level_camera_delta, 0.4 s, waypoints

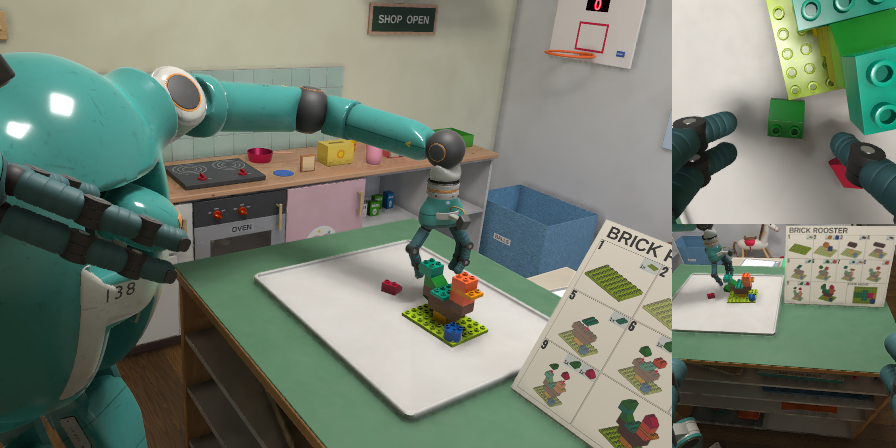R -152 178 424, 69 46 56, 64 -2 -77, 126, tips 0 -75 146, 12 74 147, -12 74 147. L 230 518 1081, 6 100 -5, -93 4 -36, 62, tips 0 40 145, 12 -39 146, -12 -39 147. Base. Camera 591, 2 38 93, 100 -6 0

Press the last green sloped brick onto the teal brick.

R500500500 L500525501506502503501t500500500i500500500m500500500 B500500500
